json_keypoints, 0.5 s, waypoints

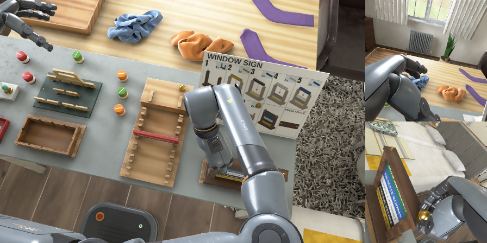R 400 -406 1080, 0 -1 -100, -79 -61 1, 17, tips 17 30 123, 25 64 125, 6 63 125, -13 41 59. L 577 80 1316, 24 -70 -67, -94 -35 3, 96, tips 17 13 122, 29 -106 123, 6 -107 125, -18 -107 121. Base. Camera 197 -344 1858, 35 8 -93, 21 -98 0
{"right": {"points": [399.7, -404.8, 1199.7, 414.8, -395.0, 1079.6, 385.5, -417.8, 1079.8], "thumb": [16.8, 29.6, 123.3], "index": [25.0, 63.5, 124.6], "middle": [5.6, 62.8, 124.7], "ring": [-13.3, 40.8, 58.9]}, "left": {"points": [548.1, 164.3, 1396.9, 522.5, 59.8, 1318.2, 631.2, 100.2, 1314.8], "thumb": [16.9, 12.6, 122.0], "index": [29.1, -106.0, 123.5], "middle": [5.6, -106.9, 124.6], "ring": [-18.0, -107.0, 121.0]}, "base": [0.0, 0.0, 0.000]}

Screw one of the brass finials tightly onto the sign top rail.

{"right": {"points": [397.4, -405.5, 1199.2, 407.9, -411.0, 1079.3, 387.8, -401.9, 1079.1], "thumb": [18.9, 48.1, 117.3], "index": [24.0, 53.3, 121.3], "middle": [5.6, 54.6, 121.4], "ring": [-13.4, 42.5, 56.7]}, "left": {"points": [547.4, 164.3, 1397.1, 521.8, 59.8, 1318.4, 630.5, 100.1, 1315.0]}}
